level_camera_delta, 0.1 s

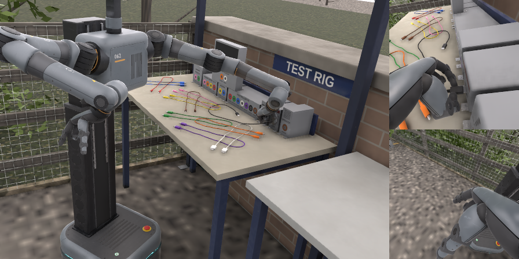R -349 547 1026, -21 89 -42, -73 14 67, 71, tips 17 -13 122, 29 105 124, 6 44 75, -13 40 67. L 425 688 1664, 39 89 23, 68 -12 -72, 3, tips 15 -32 107, 25 -58 110, 6 -45 63, -14 -43 56. Base. Camera 1568, 3 41 91, 100 -7 0

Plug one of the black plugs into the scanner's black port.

R501500500500500500501t500500500i500500500m500500500r500500500 L502504502505500503497t506480490i498520486m500500500r500500500 B500500500
